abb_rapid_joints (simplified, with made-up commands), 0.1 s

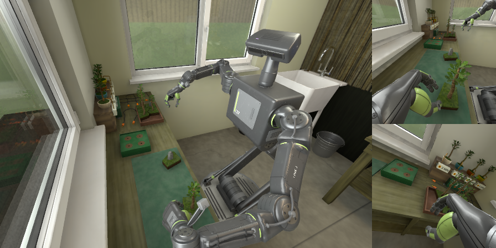R joints 89 116 -95 131 68 -49 43, 326 -445 137, 7 13 -99, 96 -29 3, 35, tips 15 22 124, 24 72 125, 6 72 126, -10 40 66, -21 39 59. L joints 54 38 -38 57 102 -97 -37, 495 248 79, -51 -30 -81, -51 86 1, 27, tips 15 -26 124, 24 -67 125, 6 -68 125, -10 -40 66, -21 -39 60. Torso joints 309. Base. Camera 624 546 707, -31 -76 -58, -93 36 3
T_ROB_R: MoveAbsJ [88.9,115.6,-94.6,131.2,68.3,-49.3,42.5], v10, fine, tool0;
T_ROB_R: g_MoveTo 35.3;
T_ROB_R: Set_thumb [15.0,21.5,123.9];
T_ROB_R: Set_index [23.5,72.0,125.5];
T_ROB_R: Set_middle [6.2,71.7,125.6];
T_ROB_R: Set_ring [-9.8,39.9,66.1];
T_ROB_R: Set_little [-21.0,39.4,59.5];
T_ROB_L: MoveAbsJ [54.4,38.2,-37.9,57.0,101.7,-96.6,-37.1], v10, fine, tool0;
T_ROB_L: g_MoveTo 26.9;
T_ROB_L: Set_thumb [14.9,-25.8,124.1];
T_ROB_L: Set_index [23.8,-67.5,125.2];
T_ROB_L: Set_middle [6.1,-67.8,125.2];
T_ROB_L: Set_ring [-10.2,-40.2,65.9];
T_ROB_L: Set_little [-21.4,-38.8,59.7];
Set_torso [309.4];
Set_base [0.0,0.0,0.0];

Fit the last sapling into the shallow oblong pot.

T_ROB_R: g_MoveTo 35.1;
T_ROB_R: Set_thumb [14.9,21.3,123.9];
T_ROB_R: Set_index [22.8,72.2,125.5];
T_ROB_R: Set_middle [6.0,70.9,124.7];
T_ROB_R: Set_ring [-9.9,40.1,65.4];
T_ROB_R: Set_little [-21.3,39.1,58.9];
T_ROB_L: MoveAbsJ [53.6,38.6,-37.7,58.4,101.9,-96.2,-36.5], v60, fine, tool0;
T_ROB_L: g_MoveTo 27.2;
T_ROB_L: Set_thumb [15.5,-25.5,124.1];
T_ROB_L: Set_index [23.8,-68.1,125.3];
T_ROB_L: Set_ring [-10.3,-40.4,65.4];
T_ROB_L: Set_little [-21.0,-38.8,59.8];
Set_base [0.1,-0.2,0.0];
